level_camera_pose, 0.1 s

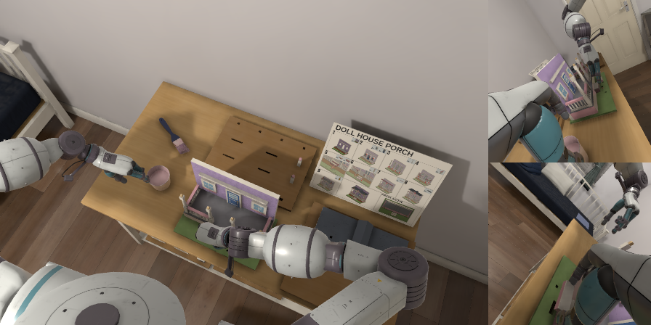R -111 1357 379, 5 98 19, -91 -4 42, 34, tips 21 20 153, 22 93 155, 9 55 79. L -394 1267 569, 26 97 -2, -96 26 9, 46, tips 21 -12 153, 21 -103 154, 9 -54 93. Base. Camera 1441, 0 89 45, 100 0 0
R472839345505598519409496542034t500500500i500500500m500500500 L402817392526597498404526509046t500500500i500500500m500500500 B500500500

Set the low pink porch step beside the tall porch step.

R473847345509597521411499545018t501514498i502485498 Lm500500499
